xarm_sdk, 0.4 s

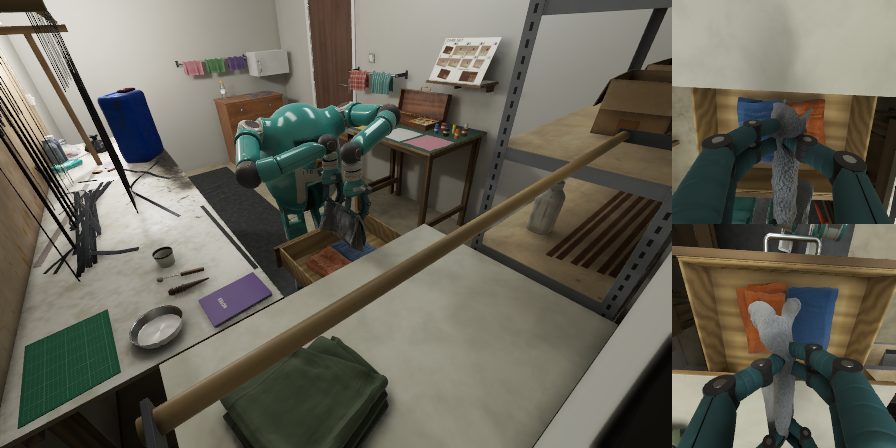R 387 -36 973, 12 1 -99, -24 97 -2, 1, tips 0 -7 142, 12 10 146, -12 12 146. L 518 -11 972, 13 2 -99, 14 -99 -1, 2, tips 0 7 142, 12 -12 145, -12 -13 146. Base. Camera 1324 -499 1554, -75 37 -54, 47 88 -5
right.set_servo_cartesian([386.7, -36.0, 972.6, -178.7, 6.8, -165.8])
right.set_gripper_position(9)
right.move_thumb(0.0, -7.4, 142.4)
right.move_index(11.5, 10.3, 145.7)
right.move_middle(-11.5, 11.8, 146.4)
left.set_servo_cartesian([517.5, -11.1, 972.2, -179.6, -7.5, 7.7])
left.set_gripper_position(16)
left.move_thumb(0.0, 7.2, 141.6)
left.move_index(11.5, -12.0, 145.4)
left.move_middle(-11.5, -12.7, 145.7)
base.move(0.0, 0.0, 0.0)

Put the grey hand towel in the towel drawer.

right.set_servo_cartesian([371.1, -63.5, 939.9, -177.2, 6.0, -165.7])
right.set_gripper_position(0)
right.move_thumb(0.0, 8.9, 134.0)
right.move_index(11.5, -5.8, 138.4)
right.move_middle(-11.5, -5.8, 137.7)
left.set_servo_cartesian([502.2, -39.4, 940.1, -181.1, -7.3, 7.7])
left.set_gripper_position(0)
left.move_thumb(0.0, -7.5, 133.9)
left.move_index(11.5, 3.2, 138.2)
left.move_middle(-11.5, 3.1, 138.5)
base.move(0.1, -0.2, 0.0)
